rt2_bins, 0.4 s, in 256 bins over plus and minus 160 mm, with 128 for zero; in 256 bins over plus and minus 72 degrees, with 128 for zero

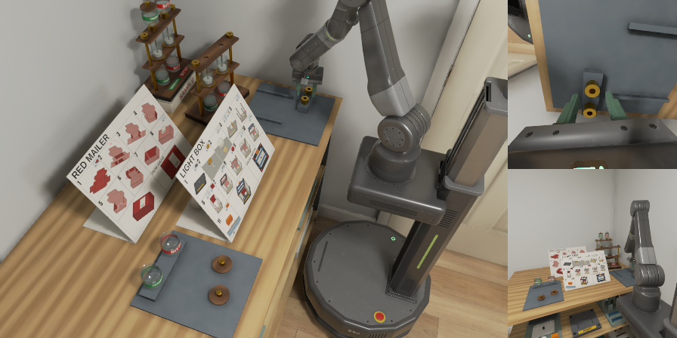R 422 -261 86, 2 -14 -99, 98 18 0, 47. Base. Camera 162 1042 1165, 22 -61 -76, -94 -34 0

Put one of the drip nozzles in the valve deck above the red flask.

0 128 130 116 128 128 129 146 128 128 128
